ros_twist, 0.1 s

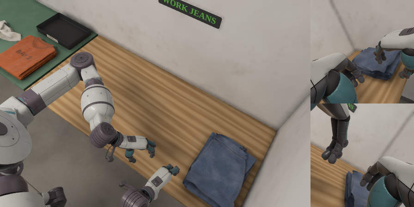R 683 -215 203, 42 13 -90, 86 28 44, 64, tips 21 16 153, 30 101 155, 6 101 154. L 619 -88 235, 15 -19 -97, -98 9 -17, 65, tips 21 -16 153, 30 -101 154, 5 -101 154. Base. Camera 424 -542 1348, 28 52 -81, 91 -42 4

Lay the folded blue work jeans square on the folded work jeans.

finished: true
